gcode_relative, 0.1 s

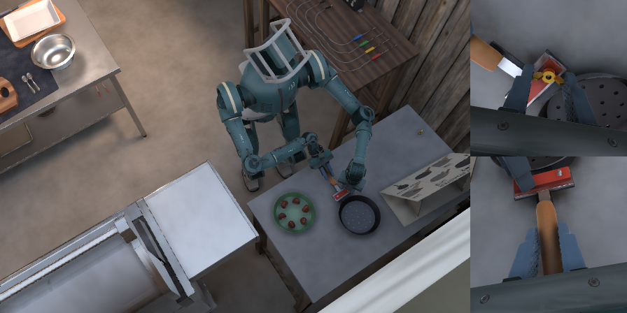R 487 106 954, 80 17 -58, 20 -98 -1, 23. L 579 154 962, 1 0 -100, 77 64 0, 34. Base. Camera 1058 -484 2849, -40 10 -91, 37 93 -6

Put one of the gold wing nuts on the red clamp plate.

T1 G91 G1 X0.0 Y0.0 Z0.0 A0.0 B0.0 C0.0 S0.0
T2 G91 G1 X0.0 Y0.0 Z0.0 A0.0 B0.0 C-12.0 S0.0
